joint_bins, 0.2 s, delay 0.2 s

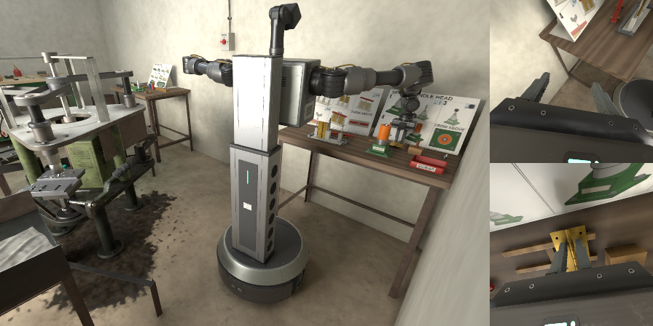R joints 100 52 -126 70 -65 15 -61, 544 -545 826, 0 0 -100, -16 -99 0, 17. L joints 113 81 -113 130 -37 5 -118, 473 309 1006, 47 -61 -63, -88 -31 -36, 80. Torso joints 688. Base. Camera -1023 -542 1330, 75 49 -44, 55 -83 0

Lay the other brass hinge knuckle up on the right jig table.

128 128 128 128 128 128 128 0 128 128 128 128 128 128 128 184 128 128 128 128
